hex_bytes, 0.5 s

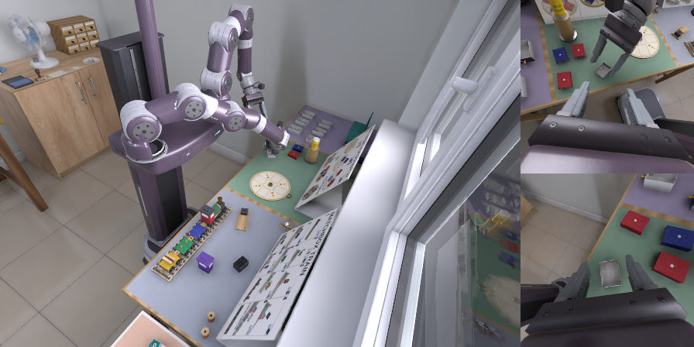R 139 843 1110, -5 73 68, 100 0 8, 65. L 64 737 1196, 39 73 -56, -83 1 -56, 62. Base. Camera 891, 6 68 73, 100 -9 0

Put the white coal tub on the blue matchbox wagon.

7448008C880080080078F800800800800800800561800800800
